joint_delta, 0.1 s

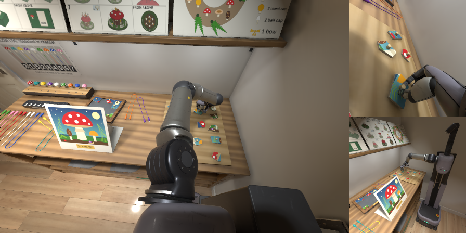R joints 131 89 -91 67 -69 67 60, -72 -654 33, 0 0 -100, 64 -77 0, 2, tips 12 28 104, 14 48 105, 5 36 60, -8 34 54. Torso joints 835. Base. Head -85 52. Camera 55 -78 681, 5 -61 -79, -100 -9 0

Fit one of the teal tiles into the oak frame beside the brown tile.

R493489494512503511504498t501507498i501494498m500500497r500500499 B500500500
